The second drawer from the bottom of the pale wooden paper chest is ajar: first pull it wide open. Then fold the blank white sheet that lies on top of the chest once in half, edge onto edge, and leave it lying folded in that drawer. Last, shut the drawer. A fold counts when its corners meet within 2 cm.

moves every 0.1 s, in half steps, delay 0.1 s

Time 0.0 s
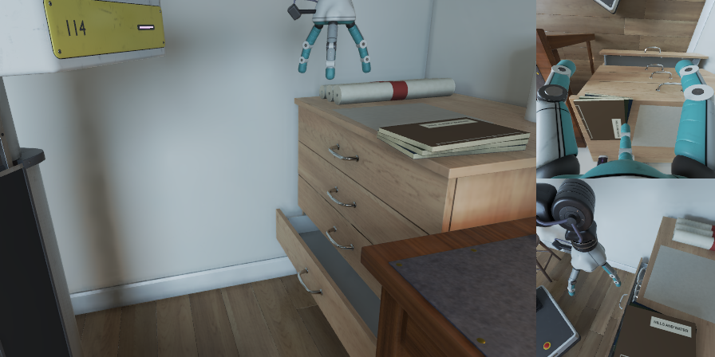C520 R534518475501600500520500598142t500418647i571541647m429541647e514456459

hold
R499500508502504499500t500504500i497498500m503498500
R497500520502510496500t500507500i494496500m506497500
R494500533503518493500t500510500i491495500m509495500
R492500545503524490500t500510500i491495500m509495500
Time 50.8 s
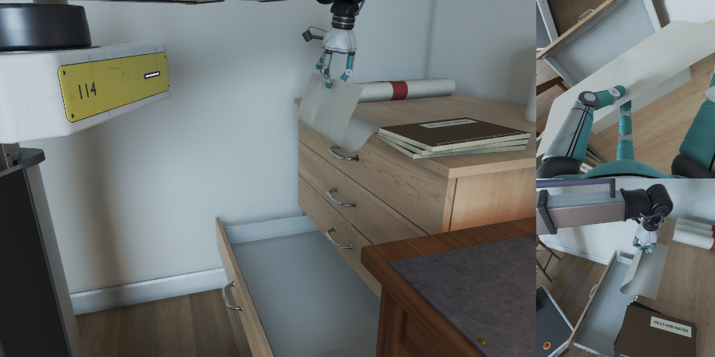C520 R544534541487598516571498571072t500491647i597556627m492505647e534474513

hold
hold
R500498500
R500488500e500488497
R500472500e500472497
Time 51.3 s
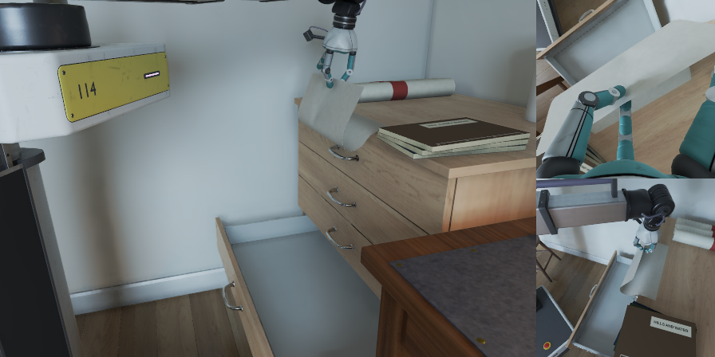C520 R544534541487598516571498571072t500491647i597556627m492505647e535474513

R499454498e502460496
R499442498e504452495
R500438500e504452495
R500438500e503452498
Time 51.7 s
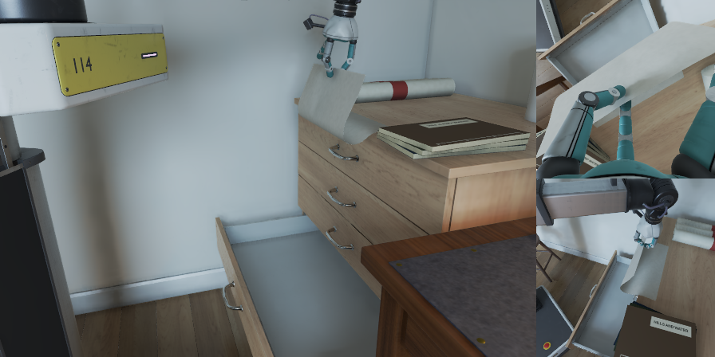C520 R544525541486598516571498571072t500491647i597556627m492505647e535466513

R500440500e502452499
R500440500e502452499
R500444500e500452500
R500456500e497454502
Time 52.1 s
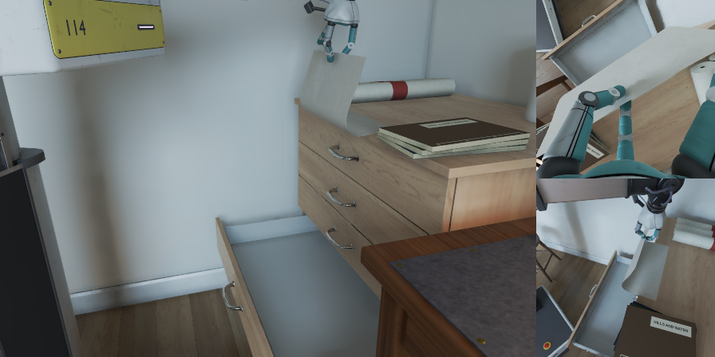C520 R544515541486598517571498571072t500491647i597556627m492505647e536456513

R500472500e497472502
hold
R500502500
hold
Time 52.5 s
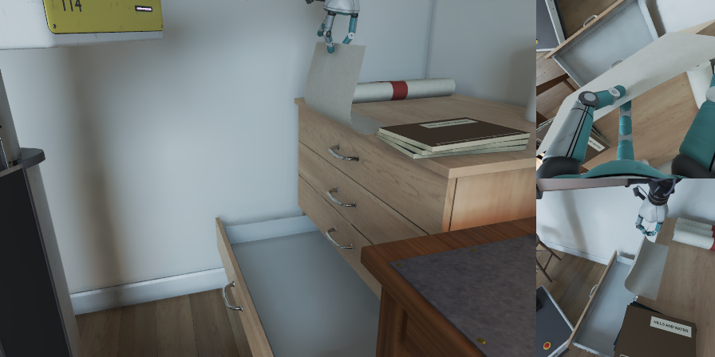C520 R544510541487598516571498571072t500491647i597556627m492505647e535450513

hold
hold
hold
hold
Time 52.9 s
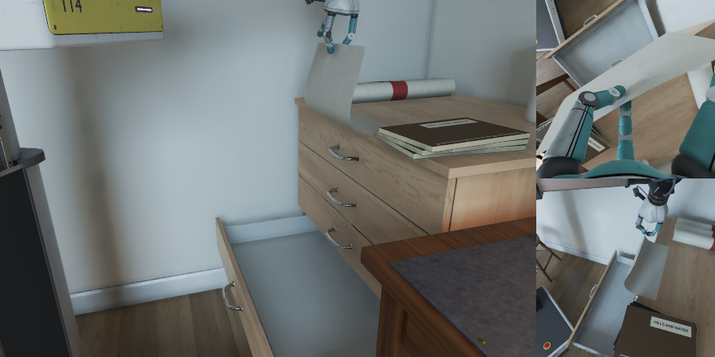C520 R544510541487598516571498571072t500491647i597556627m492505647e535450513

hold
R504502499503500493500
R508502501505500487500
R512500504508500477500
R516498506509500471500
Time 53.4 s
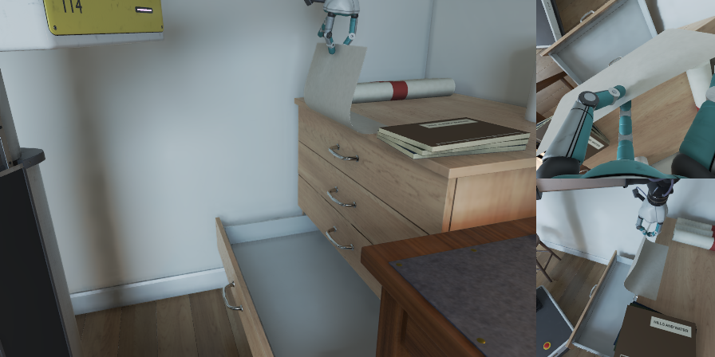C520 R545511541491598517571494571072t500491647i597556627m492505647e534450512

R520494503510500466500
R521490505509500464500
R521484505511500463500
R522480507511500463500
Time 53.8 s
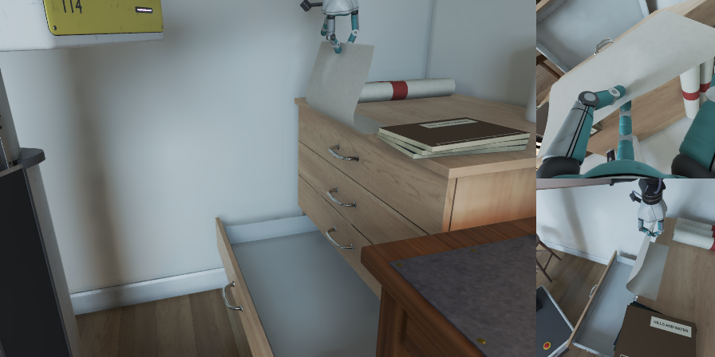C520 R550510542512596524567474570072t500491647i597556627m492505647e525450509

R521474505512500465500
R521470505509500464500
R521466505509502464500
R522462507509502464500
